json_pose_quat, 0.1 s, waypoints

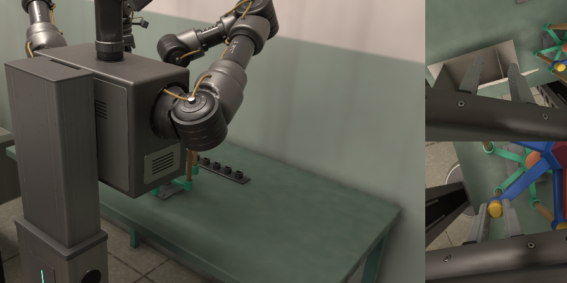R 249 45 216, 0 21 -98, 100 0 0, 20. L 442 372 347, 15 -9 -98, -50 -87 0, 38. Base. Camera -628 -824 766, 73 55 -40, 62 -78 6
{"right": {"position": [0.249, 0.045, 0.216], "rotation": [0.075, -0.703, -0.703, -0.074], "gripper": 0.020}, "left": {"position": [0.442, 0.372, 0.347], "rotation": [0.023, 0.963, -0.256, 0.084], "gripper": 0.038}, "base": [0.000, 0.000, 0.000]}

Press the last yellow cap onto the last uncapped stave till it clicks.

{"right": {"position": [0.248, 0.044, 0.218], "rotation": [0.075, -0.703, -0.703, -0.073], "gripper": 0.000}, "left": {"position": [0.442, 0.371, 0.347], "rotation": [0.024, 0.963, -0.254, 0.085]}}
